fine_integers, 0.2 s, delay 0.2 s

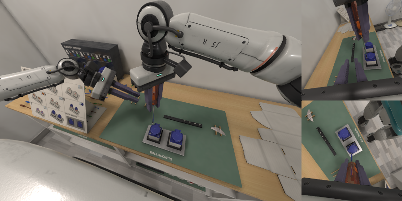R 386 92 244, 0 0 -100, -78 62 0, 25. L 431 187 215, 26 -79 -55, -96 -19 -19, 20. Base. Camera 145 25 544, 64 21 -74, 31 -95 0
38590,9249,24354,13645,-28297,-5,2477,43083,18750,21526,17847,-16323,11337,1987,0,0,0

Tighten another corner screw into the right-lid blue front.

38624,9223,22838,13647,-28301,-15,0,43083,18740,21528,17846,-16323,11336,1987,1,0,-5
